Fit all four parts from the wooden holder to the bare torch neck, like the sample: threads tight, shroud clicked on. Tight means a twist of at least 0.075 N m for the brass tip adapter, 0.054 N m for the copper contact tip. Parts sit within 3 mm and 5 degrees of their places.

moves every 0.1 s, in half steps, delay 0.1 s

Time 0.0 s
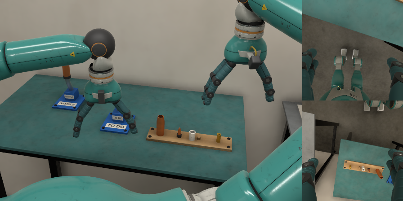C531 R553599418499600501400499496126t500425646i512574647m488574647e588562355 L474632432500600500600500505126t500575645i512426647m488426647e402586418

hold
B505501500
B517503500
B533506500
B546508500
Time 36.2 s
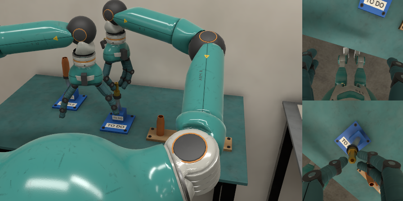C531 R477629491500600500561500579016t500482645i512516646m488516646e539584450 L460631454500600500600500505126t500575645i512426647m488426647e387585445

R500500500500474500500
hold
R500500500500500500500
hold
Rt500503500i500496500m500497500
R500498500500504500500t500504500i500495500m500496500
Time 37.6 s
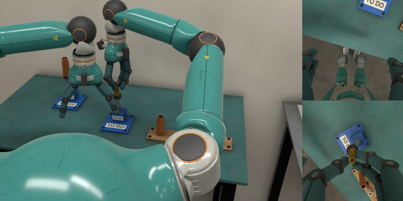C531 R477629491500600500567500574005t500487646i512513646m488506646e539584450 L460631454500600500600500505126t500575645i512426647m488426647e387585445

R497500497500600500500i500486495m500489494
R496498499500618500500t500517491i500486494
R498498501498620500500t500518491i500483493m500493497
R498498501498620500500t500520489i500482492m500493496
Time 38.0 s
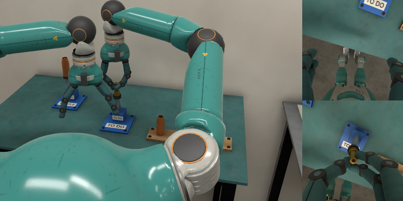C531 R475629490500600500600500505000t500491645i512512646m488499642e538581449 L460631454500600500600500505126t500575645i512426647m488426647e387585445

R498498501500622498500e492480492
R500498502500622498500
R500498502500620500500
R500496502498620500500
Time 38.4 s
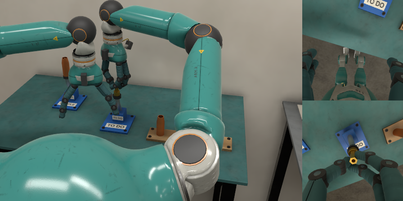C531 R474629491500600500567500426000t500491645i512512646m488498642e536578448 L460631454500600500600500505126t500575645i512426647m488426647e387585445

R501496502498620500500e490478491
R501498502500620500500
R502498500500620500500
R504496501498620500500
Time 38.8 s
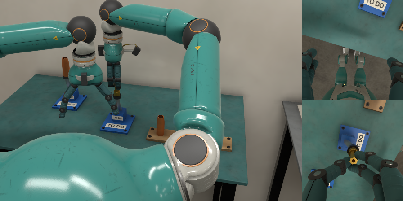C531 R474629493500600501485501401000t500491645i512512646m488498642e534574447 L460631454500600500600500505126t500575645i512426647m488426647e387585445

R504496501498620500500
R504496499499622498500e491476487
R504496499498622500500
R504496499500620500500
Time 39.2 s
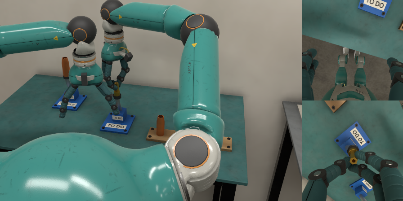C531 R475629493500600500414500449000t500491645i512512646m488498642e532570445 L460631454500600500600500505126t500575645i512426647m488426647e387585445

R503496497500612500500
R500496498500572500500
R499498496498528500500t500519490i500480491
hold
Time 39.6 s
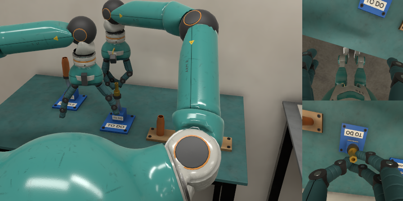C531 R476629494500600500400500500000t500492644i512513646m488498642e531568444 L460632454500600500600500505126t500575645i512426647m488426647e387585445

hold
R498494493t500509496i500490496m500497499
R498490493t500500499i500499500m500499500
R498476493t500499500i500501500m500502500
R500458492500496500500t500498500i500502500m500503500
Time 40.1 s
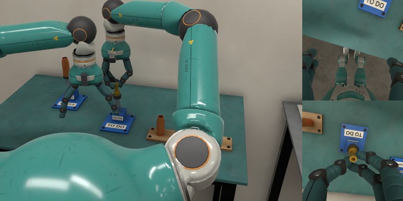C531 R476627494500600500400500501000t500490645i512514647m488499642e531568443 L460632454500600500600500505126t500575645i512426647m488426647e387585445

R513446491500486500500t500498499i500503499m500504500
R530448487500474500500t500493500i500508500m500513502
R558474479500456500500t500486501i500512500m500520503e558486479
R582504468500444500500i500508500m500519503e587494473
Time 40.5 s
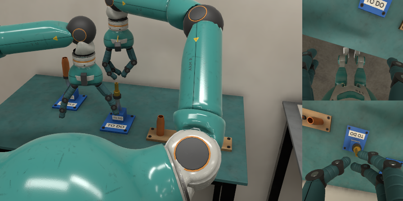C531 R482618491500600500402500481014t500483645i512521647m488509644e537564440 L460631454500600500600500505126t500575645i512426647m488426647e387585445

R594520461500438500500i500504500m500514503
R594522461498436500500t500496500m500508502
R593522463498436500500
R593524463500438500500
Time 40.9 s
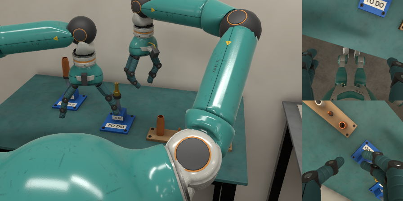C531 R502623483500600500421500439032t500475645i512525647m488523647e559567433 L460631454500600500600500505126t500575645i512426647m488426647e387585445

R594524461500438500500
R594524461498436500500m500501500
R591528462498436500500
R586536465500438500500e568532446
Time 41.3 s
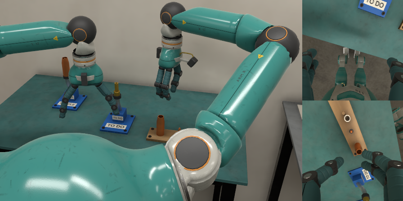C531 R522628475500600500457500410033t500475645i512525647m488524647e577574423 L460631454500600500600500505126t500575645i512426647m488426647e387585445

R573554468500438500500
R558570473500436500500
R539578483500436500500
R520574493500440500500
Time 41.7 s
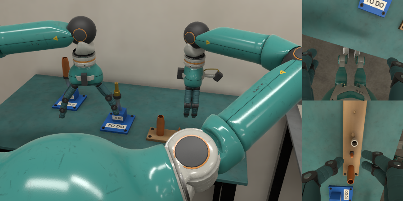C531 R535642469500600500502500400033t500475645i512525647m488524647e587582415 L460631454500600500600500505126t500575645i512426647m488426647e387585445

R507558498500450500500
R500542498500464500500
R500522500500480500500
hold
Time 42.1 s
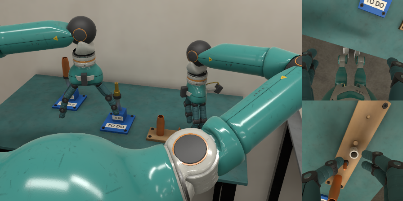C531 R536652469500600500530500405033t500475645i512525647m488524647e588585415 L460631454500600500600500505126t500575645i512426647m488426647e387585445

hold
hold
R500510498t500505500i500495500m500494500
R500522498
R502528499t500505500i500495500
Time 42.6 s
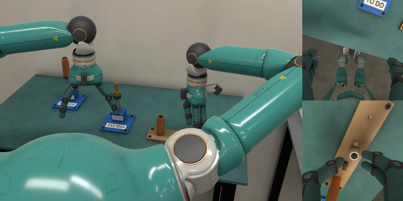C531 R536654469500600500530500405026t500478645i512522647m488521647e588586416 L460631454500600500600500505126t500575645i512426647m488426647e387585445

R502526500t500505500i500495500m500494500
R500518500t500505500i500495500m500494500e497498503
R498512500t500505500i500495500m500494500
R500508500t500505500i500495500m500494500
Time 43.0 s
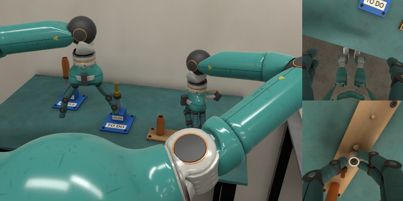C531 R536658469500600500530500405015t500483645i512516647m488515647e588586416 L460631454500600500600500505126t500575645i512426647m488426647e387585445

Rt500505500i500495500m500494500
Rt500501500i500499500m500499500
R500502500t500503498i500497498m500497498
Rt500507497i500495498m500495497
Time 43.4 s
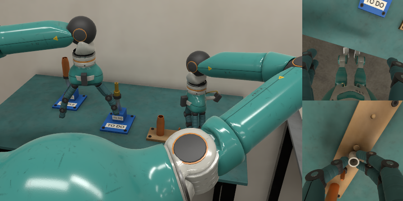C531 R536658469500600500530500405012t500484646i512514647m488513647e588586416 L460631454500600500600500505126t500575645i512426647m488426647e387585445

Rt500509496i500494497m500493497
R500500500
R500492500i500494498
R500480500
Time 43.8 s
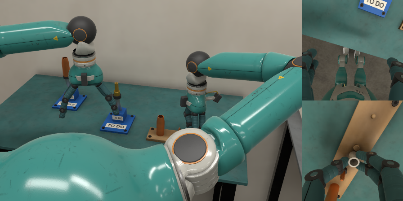C531 R536658469500600500530500405010t500486645i512514646m488512646e588586416 L460631454500600500600500505126t500575645i512426647m488426647e387585445

R500462500
R500446500
R500426502
R495412505
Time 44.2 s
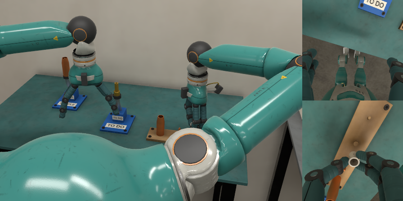C531 R536647469500600500530500405010t500486645i512514646m488512646e588584414 L460631454500600500600500505126t500575645i512426647m488426647e387585445

R484404508e483468504
R470406513
R452416519
R434432527
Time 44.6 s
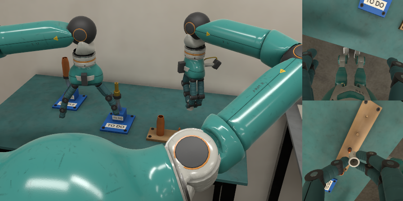C531 R530627471500600500530500405010t500486645i512514646m488512646e583577418 L460631454500600500600500505126t500575645i512426647m488426647e387585445

R420450534
R411466536e426466552
R405480537e420470551
R404486539
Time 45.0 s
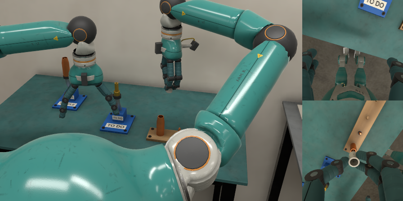C531 R512619478500600500530500405010t500486645i512514646m488512646e567570429 L460631454500600500600500505126t500575645i512426647m488426647e387585445

R404488539
R405488537
R405490537
R409492536
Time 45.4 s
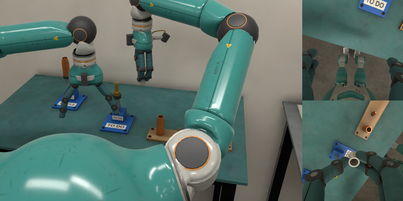C531 R491616486500600499530499405010t500486645i512514646m488512646e548568439 L460631454500600500600500505126t500575645i512426647m488426647e387585445

R423502531
R439508524
R459510517502500500500e456502510
R472508512
